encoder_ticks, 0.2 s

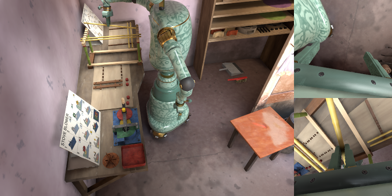R joints 83 68 -67 102 133 -114 -82, 460 -348 1096, 6 20 -98, -43 -88 -21, 10. L joints -24 62 -67 98 -14 -36 103, -22 361 636, 6 -4 -100, 8 100 -4, 110. Torso joints 374. Base. Camera 310 1436 2020, -6 -68 -73, -99 13 -4
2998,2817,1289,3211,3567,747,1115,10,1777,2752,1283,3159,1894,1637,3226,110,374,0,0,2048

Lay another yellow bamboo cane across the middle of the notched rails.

3034,2761,1270,3245,3600,734,1116,0,1779,2750,1282,3155,1894,1640,3224,110,376,0,0,2048
